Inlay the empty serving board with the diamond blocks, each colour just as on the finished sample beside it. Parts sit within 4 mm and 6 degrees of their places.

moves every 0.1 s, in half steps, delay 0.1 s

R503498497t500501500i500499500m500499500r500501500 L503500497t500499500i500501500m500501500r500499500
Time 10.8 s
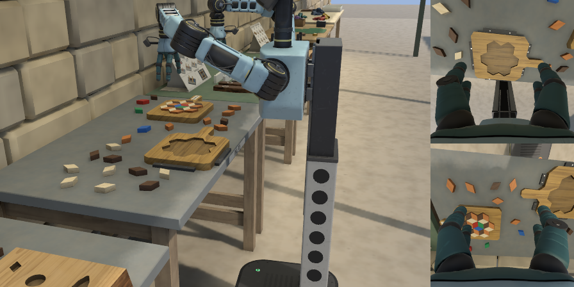C520 R499586754500600500477500403112t519434631i519566631m481566631r481434631e572540776 L453587679500600500523500597112t519566631i519434631m481434631r481566631e478546607

Rt500512500i500488500m500488500r500512500 L502514479t500488500i500512500m500512500r500488500
L501536452
Rt500511500i500489500m500489500r500511500 L498554416t500489500i500511500m500511500r500489500
Rt500511499i500490499m500490499r500510499 L497564387t500489500i500511500m500511500r500489500
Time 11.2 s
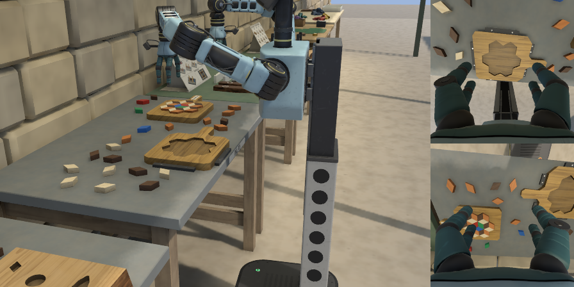C520 R499585755500600500477500403092t519446631i519555632m481555632r481445632e572540776 L453592672500600500523500597093t519554631i519445631m481445631r481555631e477548600

Rt500511500i500490500m500490500r500511500 L498566370t500489500i500511500m500511500r500489500
Rt500511500i500489500m500489500r500511500 L499566366t500489500i500511500m500511500r500489500
Rt500512500i500489500m500489500r500511500 L501566364t500489500i500511500m500511500r500489500e530540380
Rt500512500i500489500m500489500r500511500 L499566366t500489500i500511500m500511500r500489500e540542385
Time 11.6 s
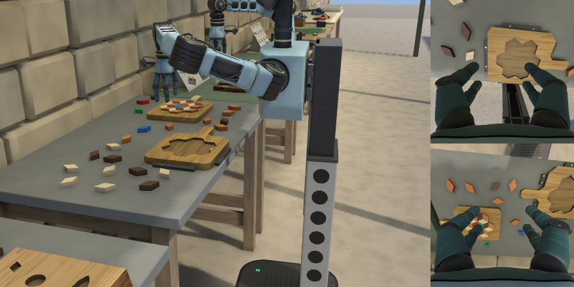C520 R499585754500600500477500403067t519460631i519543631m481543631r481457631e572540776 L452604650500600500523500597068t519541631i519457632m481457632r481543631e479555578

R501500499t500512500i500489500m500489500r500511500 L498568364t500489500i500511500m500511500r500489500e549544389
Rt500512500i500489500m500489500r500512500 L499568363t500488500i500511500m500511500r500489500
Rt500505500i500488500m500488500r500512500 L499566363t500490500i500512500m500512500r500488500
Rt500505500i500495500m500495500r500505500 L498566364t500494500i500505500m500505500r500495500
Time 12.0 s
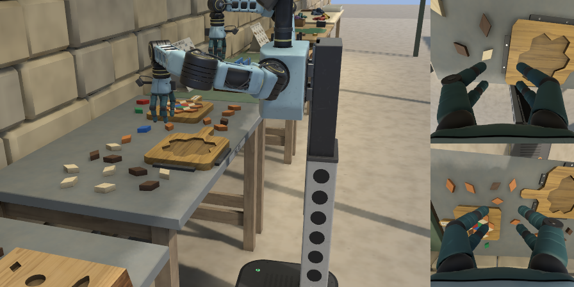C520 R499585754500600500477500403041t519473631i519530632m481530632r481470632e572540776 L452616626500600501523499597041t519527632i519470632m481470632r481530632e489563559

Rt500503500i500494500m500494500r500506500 L498566364t500497499i500506499m500506499r500494499
Rt500504499i500496499m500496499r500505499 L498568364t500496499i500505499m500505499r500495499
Rt500508498i500488497m500488497r500512497 L498568367t500493499i500510498m500510498r500490498
Rt500501500i500498500m500498500r500502500 L499566371t500498500i500503500m500503500r500497500
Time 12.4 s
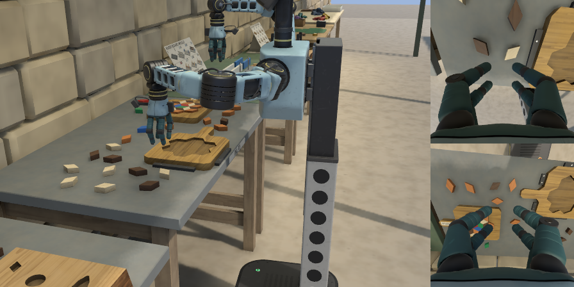C520 R499585754500600500477500403029t519478630i519523631m481523631r481478631e572540776 L451628603500600501523499597029t519521631i519477631m481477631r481523631e502573546

L499552388t500502500i500500501m500500501r500500501
Ri500503501m500503501r500496501 L499530412i500497501m500497501
Rt500498500 L500512445i500498500m500498500r500502500
Rt500499500 L501500472499500501500
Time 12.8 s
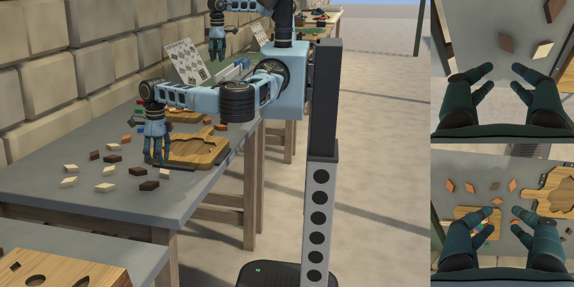C520 R499585754500600500477500403030t519477631i519523631m481523631r481477631e572540776 L451635586500600501523499597030t519523631i519477631m481477631r481523631e512577541

hold
L501498499
hold
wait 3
R506498500 L503498500
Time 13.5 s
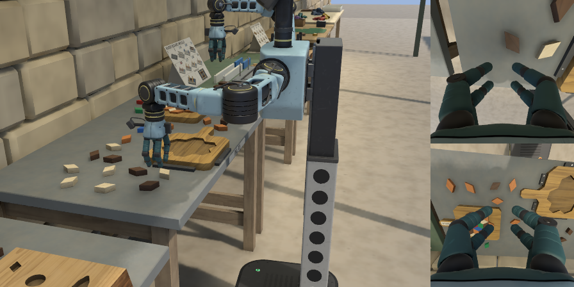C520 R499585754500600500477500403030t519477631i519523631m481523631r481476631e572540776 L451635585500600500523500597031t519523631i519476631m481476631r481524631e513578540

hold
hold
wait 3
R504502504500498500500
R508504514501496501500e507504502
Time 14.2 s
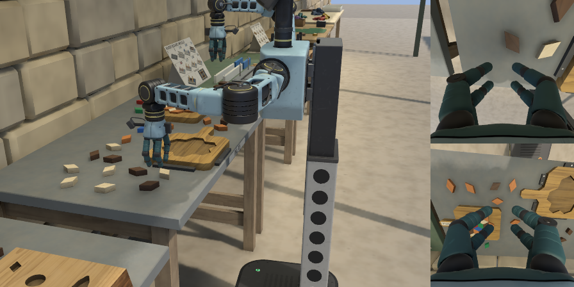C520 R499585754500600500477500403030t519477631i519523631m481523631r481476631e572540776 L451634585500600500523500597031t519523631i519476631m481476631r481524631e513578540

R512510527501490501500e517510503
R519516540501484501500e527516505
R526526550501476501500e534524506
R531534559503468503500e542530510
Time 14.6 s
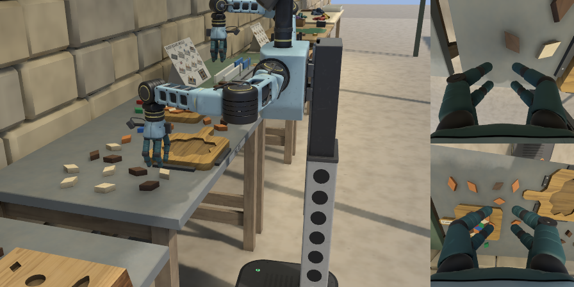C520 R501587759499600500484500401030t519477631i519523631m481523631r481476631e576543777 L451634585500600500523500597031t519523631i519476631m481476631r481524631e513578540

R534546562501460501500e544538511
R537556559500452503500e545548512
R536568552499444501500e541556514
R533576540499434501500e536564515
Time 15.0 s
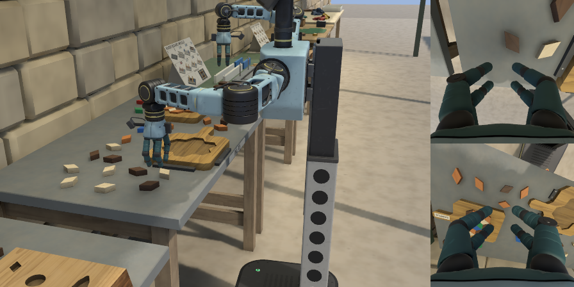C520 R507596769497600499509500400030t519477631i519523631m481523631r481476631e585552779 L451634585500600500523500597031t519523631i519476631m481476631r481524631e513578540

R528584526497424500500e526568516
R518588510497416500500e515574519
R509590495499410501500e501572518
R499586482499406501500e494572520
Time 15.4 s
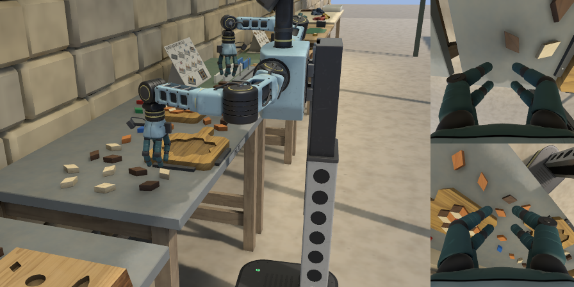C520 R511611774497600496552498415030t519477631i519523631m481523631r481476631e588564782 L451634585500600500523500597031t519523631i519476631m481476631r481524631e513578540

R494580470500402503500e484568518
R488570464503402503500e477556516
R488562462503406503500e471544513
R488552462504412502500e470534512
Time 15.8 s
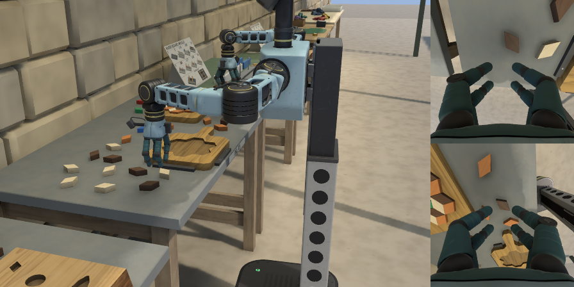C520 R509624769499600495591499458030t519477631i519523631m481523631r481476631e585574785 L451634585500600500523500597031t519523631i519476631m481476631r481524631e513578540

R488544464504420502500e470528509 Le500502500
R489534471507430502500e470520509
R492526477507442502500e477514505 Le499496501
R495518483506456500500e482508504
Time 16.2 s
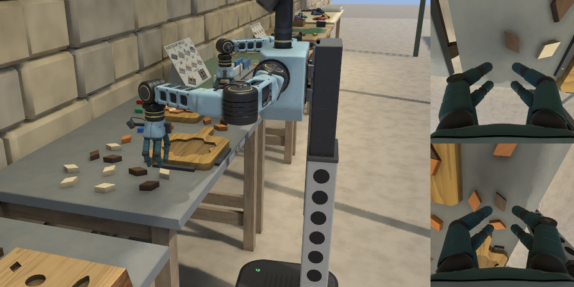C520 R507632763500600498600500504030t519477631i519523631m481523631r481476631e580578786 L451634585500600500523500597031t519523631i519476631m481476631r481524631e513578540

R497512489503470500500e489504503
R499506493501484501500e493502501
R502502496
hold
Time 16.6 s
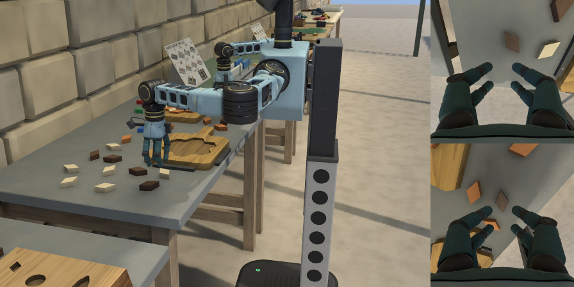C520 R506634761500600500598500522030t519477631i519523631m481523631r481476631e578579787 L451634585500600500523500597031t519523631i519476631m481476631r481524631e513578540

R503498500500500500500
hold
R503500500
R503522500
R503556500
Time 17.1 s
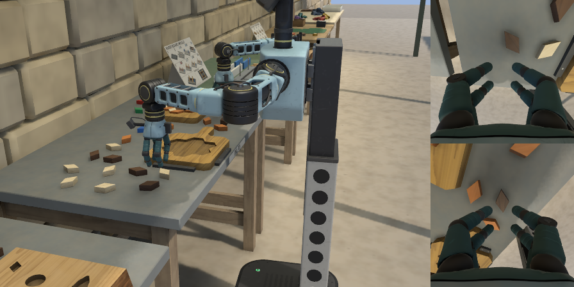C520 R506634761500600500598500522030t519477631i519523631m481523631r481476631e578579787 L451634585500600500523500597031t519523631i519476631m481476631r481524631e513578540

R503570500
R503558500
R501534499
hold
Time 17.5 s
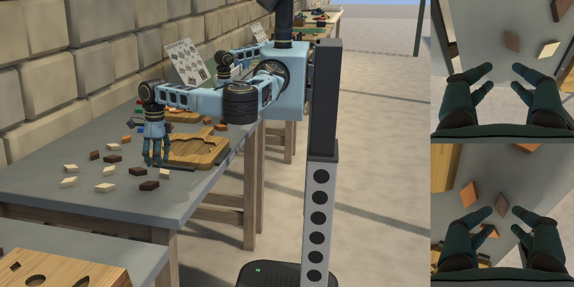C520 R506645762500600500598500522030t519477631i519523631m481523631r481476631e577579787 L451634585500600500523500597031t519523631i519476631m481476631r481524631e513578540

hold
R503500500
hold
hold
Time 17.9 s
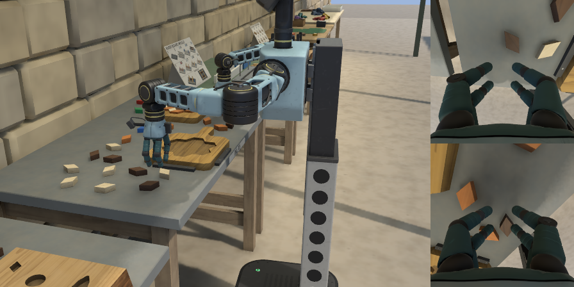C520 R506646761500600500598500522030t519477631i519523631m481523631r481476631e577579787 L451634585500600500523500597031t519523631i519476631m481476631r481524631e513578540

R491480511 L494504514
R478450526 L481512535500498500500
R464434546 L462518564500496500500
R453440561 L447522589500496500500
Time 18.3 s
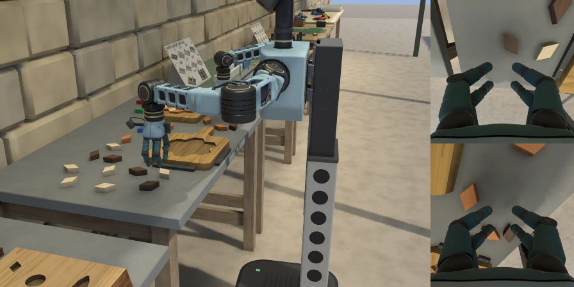C520 R504641764500600500598500522030t519477631i519523631m481523631r481476631e576579787 L449636589500600500522500598031t519523631i519476631m481476631r481524631e507576543

R455460560 L437522607500496500500
R462480550 L432524614500496500500
R475492532 L435524612501496501500
L441526603503496503500
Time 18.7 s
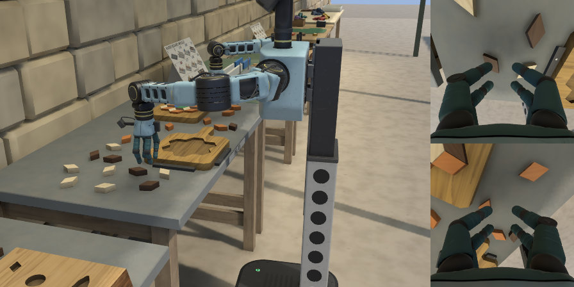C520 R496635774500600499598500522030t519477631i519523631m481523631r481476631e571579788 L437640607501600499519500598031t519523631i519476631m481476631r481524631e489572556

L451528588501496504500e434494582
L463530566e452502565
L476522542e468502547
L488512520
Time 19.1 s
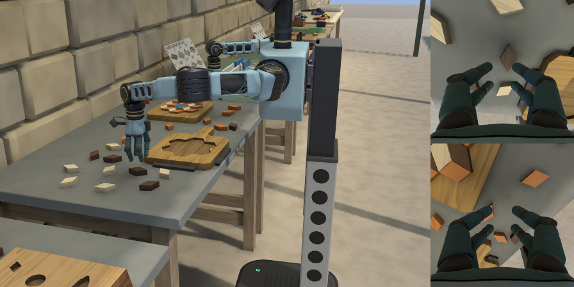C520 R495635775500600500598500522030t519477631i519523631m481523631r481476631e571579788 L429645621501600499518501598031t519523631i519476631m481476631r481524631e480572568

L497504506
hold
hold
hold
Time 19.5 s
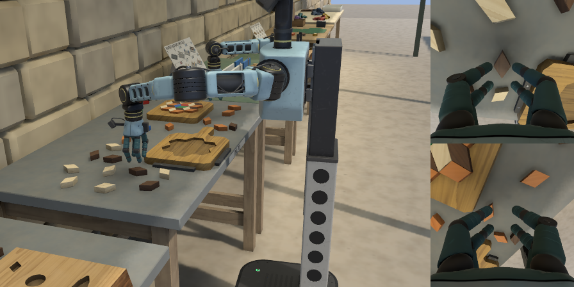C520 R495635775500600500598500522030t519477631i519523631m481523631r481476631e571579788 L428646623500600500518500598031t519523631i519476631m481476631r481524631e479572569

hold
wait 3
L503526497i500501500m500501500r500499500
L504548496501502499500t500496499i500507498m500507498r500493498
L504556496t500501500i500501500m500501500r500499500
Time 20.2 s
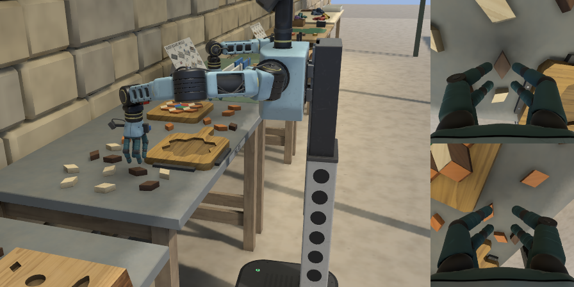C520 R495635775500600500598500522030t519477631i519523631m481523631r481476631e571579788 L428650623500600500518500598029t519523630i519478631m481478631r481522631e479574569

L503542497t500496499i500506498m500506498r500494498
L501524499t500502501i500498501m500498501r500502501
R501498499 Lt500497499i500504499m500504499r500496499
Lt500501501i500497501m500497501r500502501
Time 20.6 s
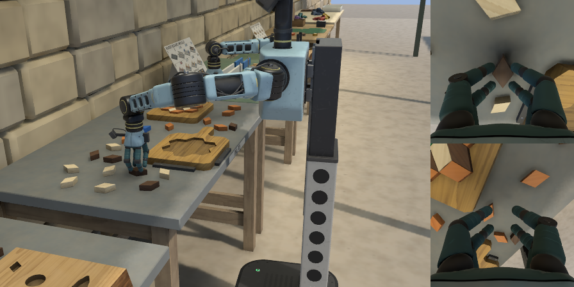C520 R495635775500600500598500522030t519477631i519523631m481523631r481476631e571579788 L428656623500600500518500598025t519522630i519480630m481480630r481520630e478576570

Li500498501m500498501r500502501
hold
Lt500496501i500503501m500503501r500497501
L501500499t500495500i500504500m500504500
L501502499t500494500i500505500m500505500r500495500
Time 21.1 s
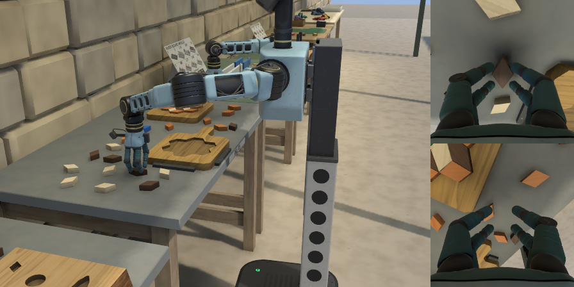C520 R495635775500600500598500522030t519477631i519523631m481523631r481476631e571579788 L428656623500600500518500598022t519519631i519481631m481481631r481519631e478576570

Lt500494500i500505500m500505500r500495500
L503502500t500494500i500505500m500505500r500495500
Lt500499500i500502500m500505500r500495500
Lt500497498i500505498m500504498r500496498
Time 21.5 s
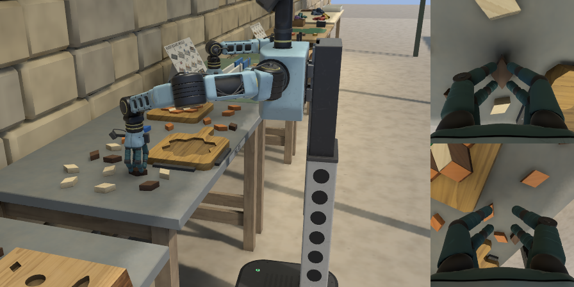C520 R495635775500600500598500522030t519477631i519523631m481523631r481476631e571579788 L428656623500600500518500598015t519515631i519484632m481485632r481514632e478576570

Lt500494497i500510496m500509496r500492496
hold
hold
L503500497i500506498m500505498
L501490499t500497499i500506498m500506498r500495498
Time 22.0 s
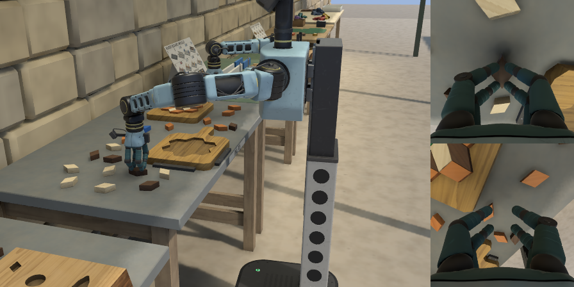C520 R495635775500600500598500522030t519477631i519523631m481523631r481476631e571579788 L428656623500600500518500598007t519511630i519488630m481489629r481511629e478576570

L503476500t500496499i500508498m500507498r500493498
L511454506500504500500t500495498i500509497m500508497r500492497
L524438516499510501500t500494498i500510496m500509497r500491497
L546432536499518501500m500509496r500490496
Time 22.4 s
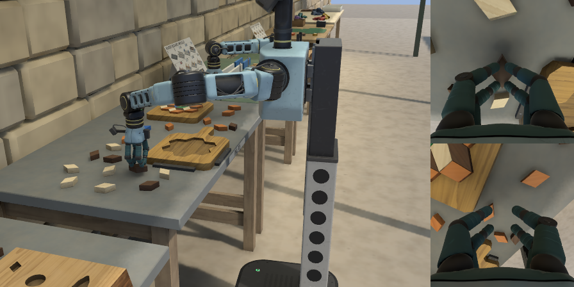C520 R495635775500600500598500522030t519477631i519523631m481523631r481476631e571579788 L429649624500600500521500598007t519511630i519488630m481489630r481511630e479574569

L568438557500524500500t500492497i500512495m500511495r500488495
L589458579501530499500i500514494m500513494r500487494
L605476593501532499500t499491496i500515493m500514493r500486493e487478529
L615492600499532499500t499490496m500515493r500485493
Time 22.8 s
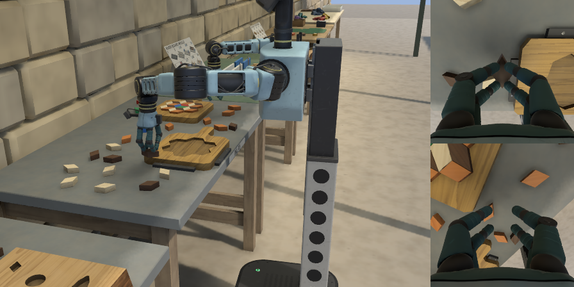C520 R495635775500600500598500522030t519477631i519523631m481523631r481476631e571579788 L443641636499600500536500593006t519511630i519488630m481489630r481511630e479570570

L619496602499532499500
L619500602500532497500
L619500602501532499500
L618502603501532499500
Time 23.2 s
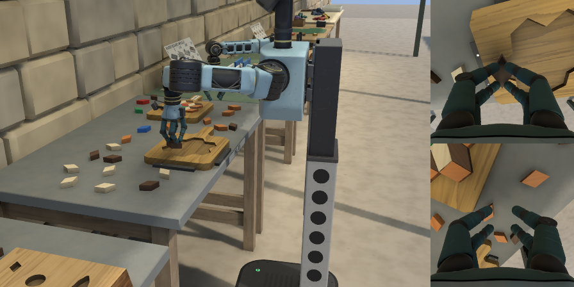C520 R495635775500600500598500522030t519477631i519523631m481523631r481476631e571579788 L463641654499600499553501585006t519511630i519488630m481489630r481511630e474567581

L618502601501532499500
L611506596501530499500e479498603
L603512587501528499500e486500602
L583516570503524497500e494502589
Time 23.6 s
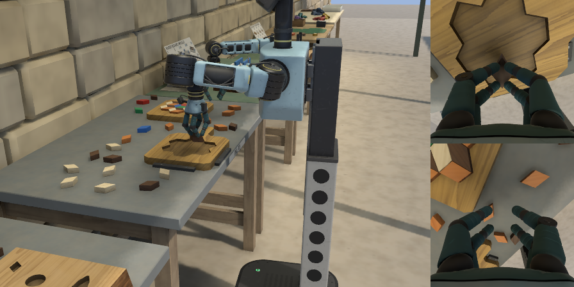C520 R495635775500600500598500522030t519477631i519523631m481523631r481476631e570579788 L482642671499600499568501573006t519511630i519488630m481489630r481511630e470566599

L562518551503518497500e497510566
L536512529501512499500
hold
L506502500t499494498i500510496m500509496r500490496
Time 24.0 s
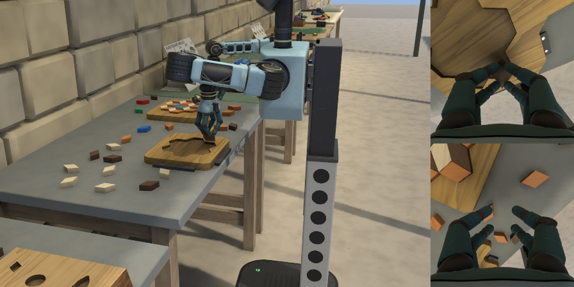C520 R495635775500600500598500522030t519477631i519523631m481523631r481476631e570579788 L490644678500600499574501567006t519511630i519488630m481489630r481511630e470567608

L503500497501500499500
hold
hold
L503502497
L503506497
